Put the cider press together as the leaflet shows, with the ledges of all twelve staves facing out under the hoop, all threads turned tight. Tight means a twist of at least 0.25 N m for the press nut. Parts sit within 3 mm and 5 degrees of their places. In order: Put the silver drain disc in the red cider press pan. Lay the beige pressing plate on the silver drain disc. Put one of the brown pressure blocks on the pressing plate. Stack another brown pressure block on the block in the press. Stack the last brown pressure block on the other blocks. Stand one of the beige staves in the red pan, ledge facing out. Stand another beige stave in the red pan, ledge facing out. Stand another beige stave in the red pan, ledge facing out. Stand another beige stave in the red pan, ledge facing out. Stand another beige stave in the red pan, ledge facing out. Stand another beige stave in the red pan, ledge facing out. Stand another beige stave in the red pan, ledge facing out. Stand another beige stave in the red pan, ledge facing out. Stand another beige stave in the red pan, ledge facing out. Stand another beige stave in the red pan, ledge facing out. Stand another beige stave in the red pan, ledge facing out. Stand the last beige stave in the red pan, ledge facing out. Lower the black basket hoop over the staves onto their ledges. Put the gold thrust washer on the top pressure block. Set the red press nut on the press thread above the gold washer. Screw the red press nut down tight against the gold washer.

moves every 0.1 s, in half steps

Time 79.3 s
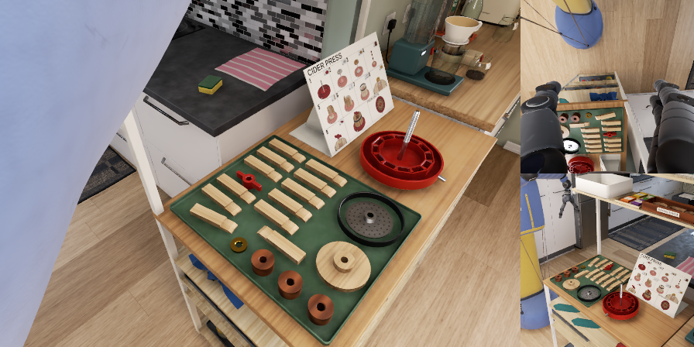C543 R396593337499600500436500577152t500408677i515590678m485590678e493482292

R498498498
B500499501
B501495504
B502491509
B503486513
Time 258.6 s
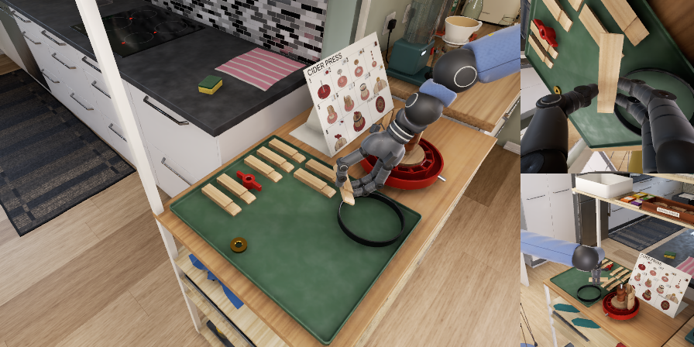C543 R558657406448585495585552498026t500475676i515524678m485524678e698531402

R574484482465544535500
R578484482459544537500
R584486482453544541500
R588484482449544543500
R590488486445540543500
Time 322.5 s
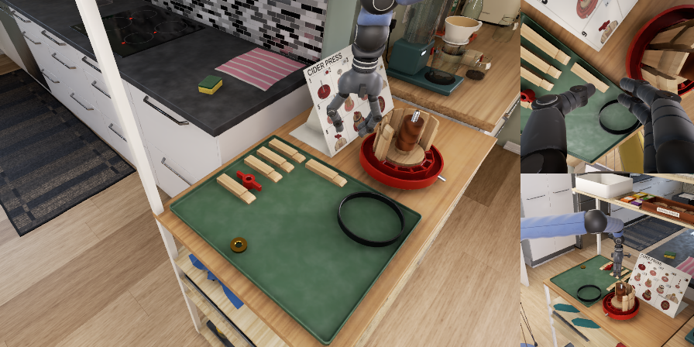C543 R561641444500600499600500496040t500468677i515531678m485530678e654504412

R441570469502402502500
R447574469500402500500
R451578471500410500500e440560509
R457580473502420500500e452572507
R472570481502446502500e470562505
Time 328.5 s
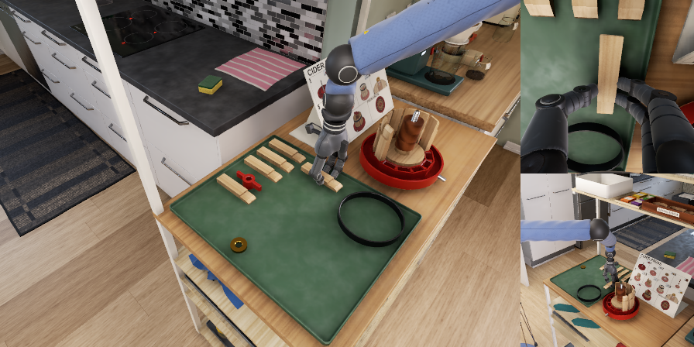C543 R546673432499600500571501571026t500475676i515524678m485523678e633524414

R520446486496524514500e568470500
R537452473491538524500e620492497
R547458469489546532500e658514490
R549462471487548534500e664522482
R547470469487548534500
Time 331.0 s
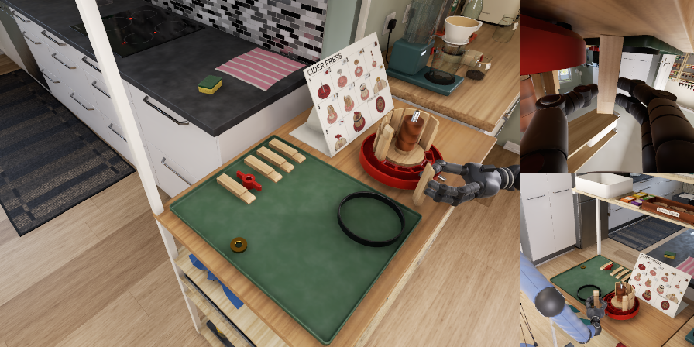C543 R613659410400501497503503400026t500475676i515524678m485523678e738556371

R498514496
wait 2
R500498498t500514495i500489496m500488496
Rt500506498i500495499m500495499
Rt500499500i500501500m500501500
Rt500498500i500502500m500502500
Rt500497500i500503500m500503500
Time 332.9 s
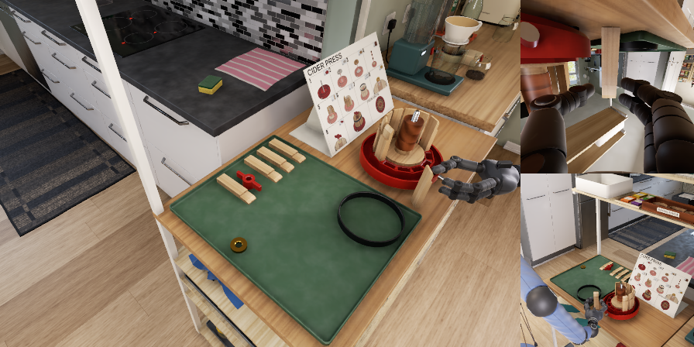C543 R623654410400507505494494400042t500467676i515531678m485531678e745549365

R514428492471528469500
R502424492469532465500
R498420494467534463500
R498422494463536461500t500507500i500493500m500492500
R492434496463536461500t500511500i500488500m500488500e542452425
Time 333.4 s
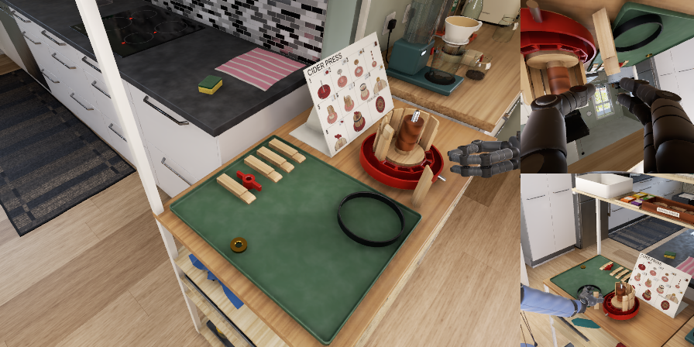C543 R623636409413542527459472413035t500471676i515528678m485528678e763525342

R484454496463536459500t500507500i500493500m500493500
R474474497463536459500t500504499i500496499m500496499
R470490497463536461500t500501500i500498500m500497500
R468496499465534463500t500503499i500497499m500496499
R468498499467534463500t500509497i500492498m500492498
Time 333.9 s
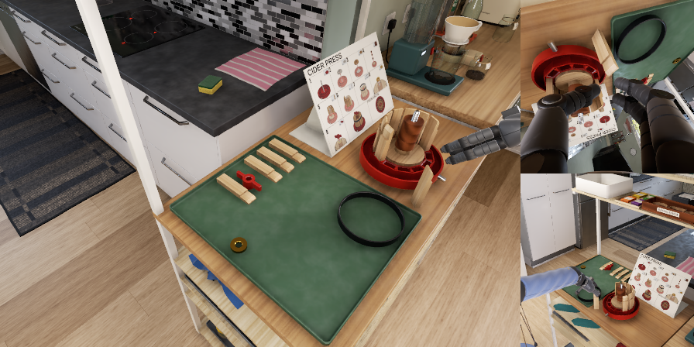C543 R619632409440573532428467439021t500477676i515521678m485520678e763525344

R468500497467534463500t500502501i500499500m500499500
R468500499467534465500t500502500i500498500m500498500
R470504499467532465500t500497502i500502501m500503501
R472510499467532465500
R472516499465532463500
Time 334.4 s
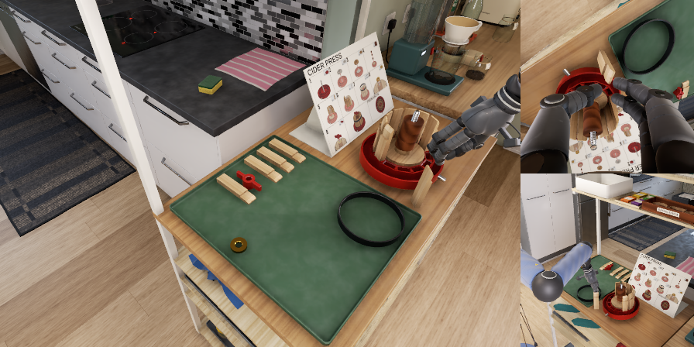C543 R613635409476595519405480475017t500479676i515519677m485519678e741534372

R472522499465534463500i500501501e365518617
R476522497469530465500e374500599
R482516498477524473500e404484570
R488510496484516482500e439486543
Re467492521
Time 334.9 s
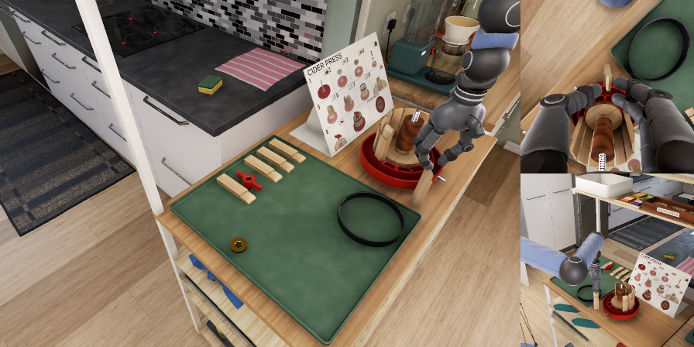C543 R609639410499600501400499498018t500479676i515520678m485519678e715534393

hold
hold
hold
hold
hold
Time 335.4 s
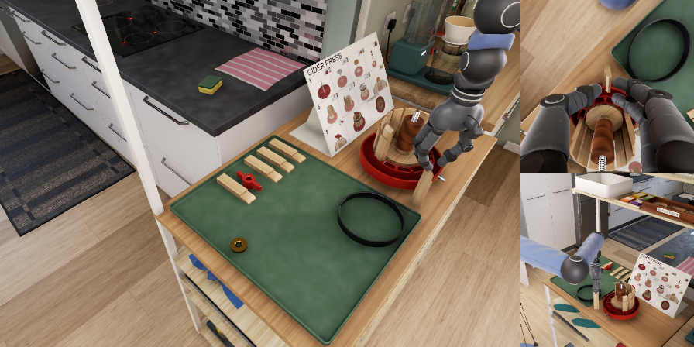C543 R609640409500600500400500498018t500479676i515520678m485519678e712534395

R496500496
hold
hold
hold
R500506496
R500516496498502500500e500498500
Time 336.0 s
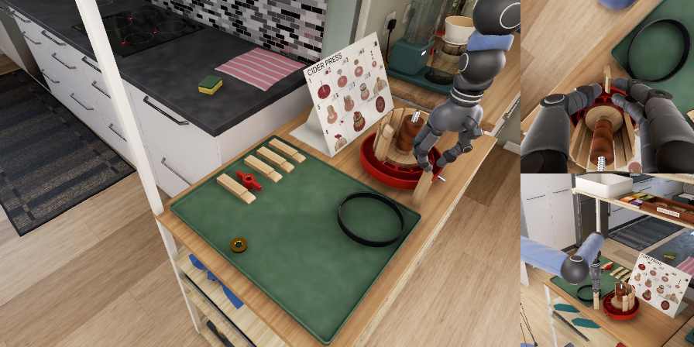C543 R609640409500600500400500498018t500479676i515520678m485519678e712534395

R500526496e498490502
R500530498e494486504
R500528496e498490502
R500520496e502490500
R500510496
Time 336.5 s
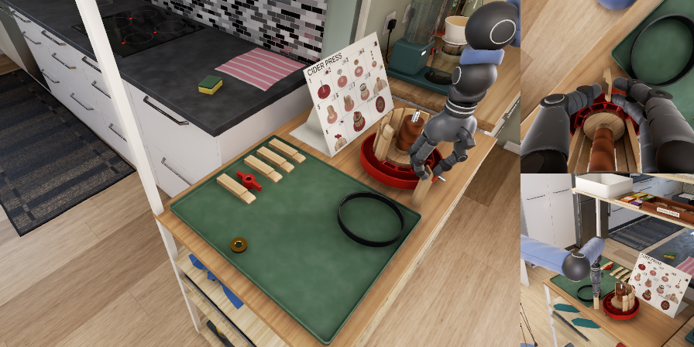C543 R609648409500600499400500499018t500479676i515520678m485519678e710531396

hold
hold
Rt500505500i500494499m500496500
hold
Rt500505500i500495500m500496500
Rt500505500i500496500m500496500
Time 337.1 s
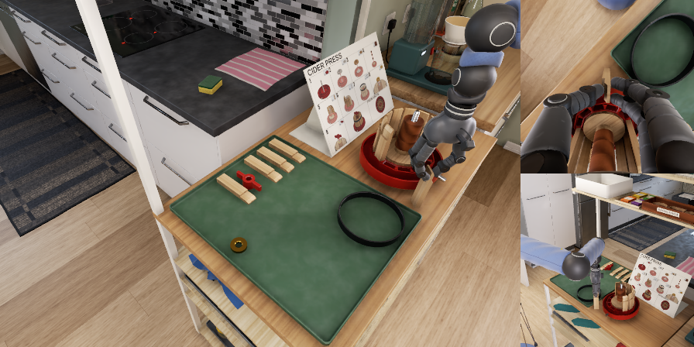C543 R609648409500600499400500499010t500483676i515515678m485516678e710531396

Rt500500501i500496500m500496500
Rt500502499i500498499m500499499
Rt500508496i500495498m500495498
Rt500514493i500492496m500492496
Rt500514494i500490496m500490496
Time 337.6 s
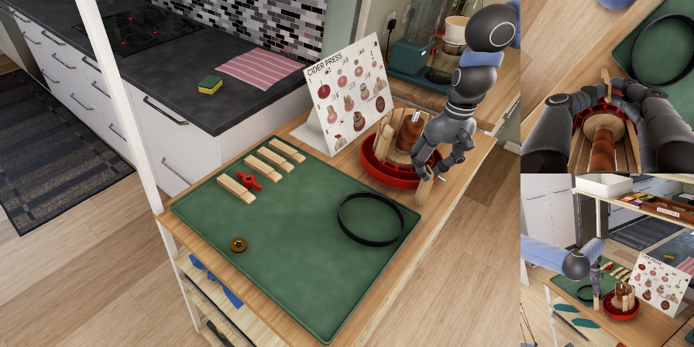C543 R609648409500600499400500499005t500486676i515513678m485514677e710531396

hold
Ri500490496
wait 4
R500496496
R502494496
hold
R500496498
hold
R498494498
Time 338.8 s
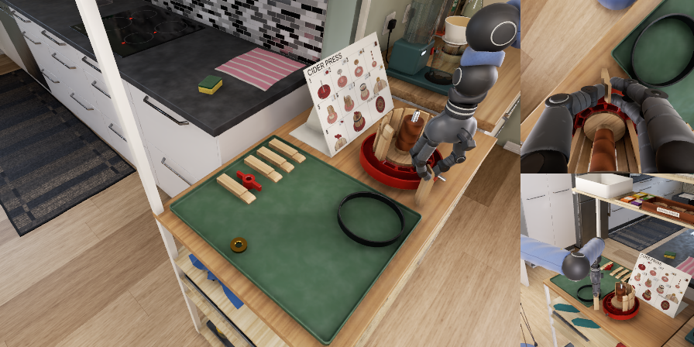C543 R609648409500600499400500499005t500486676i515513678m485514677e711531396

R500476496
R506454496502504500500e514462494
R528430501502510502500e541452477
R548414511500514502500
R561422540500518502500
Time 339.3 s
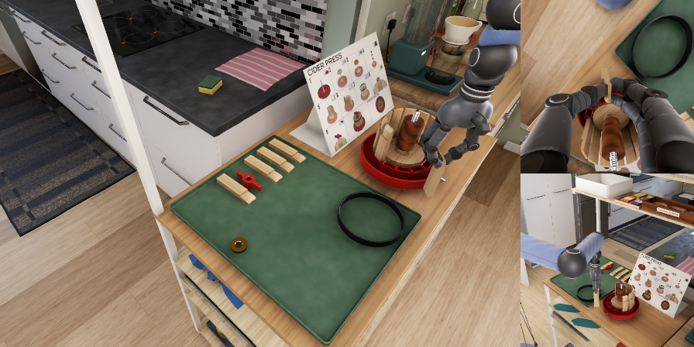C543 R614635411499600500400499505005t500486676i515513678m485514677e718523391

R562440572500520502500
R552460599500520502500
R541480609500518502500e506494492
R523500611500516502500e484478510
R511512602502514502500e474468517
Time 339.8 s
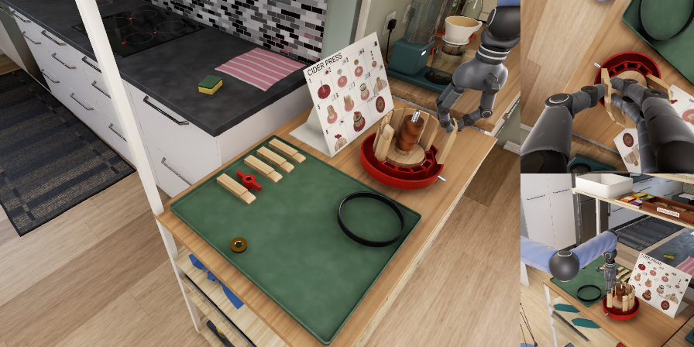C543 R626627432496600500402496520005t500486676i515513678m485514677e724520387

R502518574e465472521
R499524542e478496515
R498516516
hold
hold
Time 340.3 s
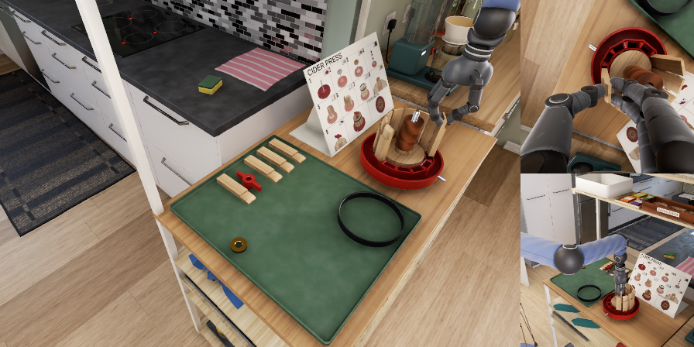C543 R627633447496600500403496524005t500486676i515513678m485514677e719517390

hold
hold
R498496498
R498496498
R498496498
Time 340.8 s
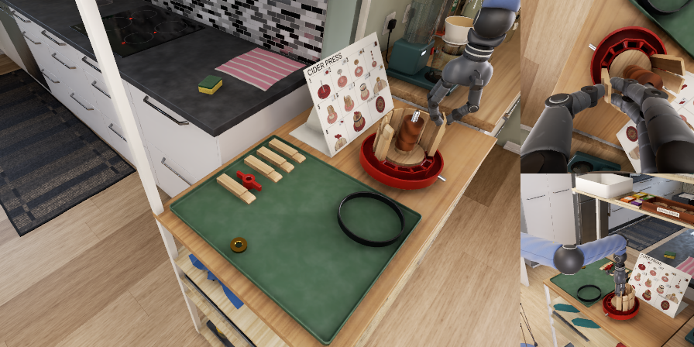C543 R627632447496600501403496524005t500486676i515513678m485514677e719517390

hold
R498496496
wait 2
R500498496500502500500
R500500496
R500502494498502502500
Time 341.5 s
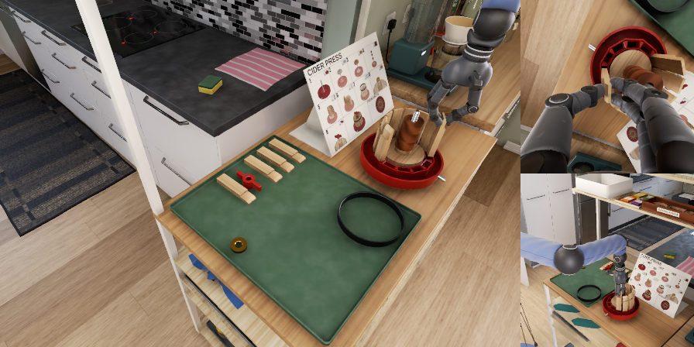C543 R627633447495600501403495525005t500486676i515513678m485514677e719517390

R500504494498502502500
R500504496
R500506496500502500500
R498506496
R498508496
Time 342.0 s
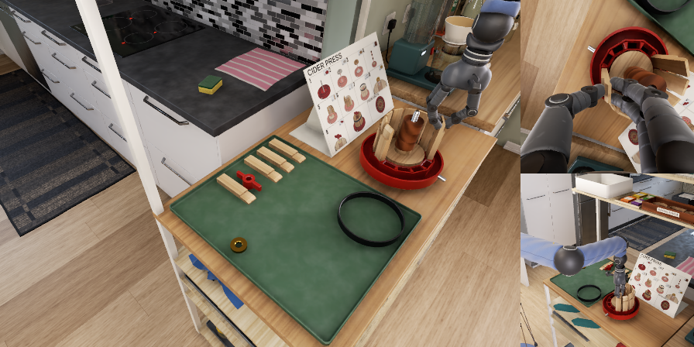C543 R627635446495600500404495527005t500486676i515513678m485514677e719518390

R500508498
R500508498
R500508496
R500508496t500512495i500489495m500490496
R500506496
